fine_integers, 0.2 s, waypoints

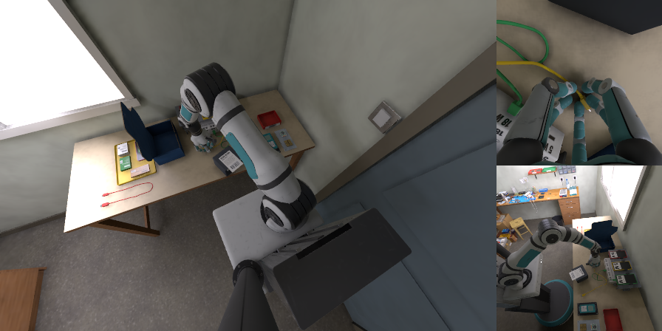R 602 133 868, -4 -13 -99, 30 95 -14, 24, tips 0 -20 146, 19 -6 146, 11 17 146, -12 16 146, -19 -6 147. Base. Camera 0 160 1692, 41 -21 -89, -44 -90 0
60179,13250,86846,-4697,-30790,2152,2442,0,-2013,14642,1936,-625,14649,1141,1666,14598,-1204,1636,14647,-1924,-632,14650,0,0,0

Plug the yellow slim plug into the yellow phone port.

60270,13252,87543,-4944,-30727,2147,2935,0,-2189,14649,2039,-694,14652,1343,1848,14672,-1304,1758,14648,-2034,-666,14661,3,59,0
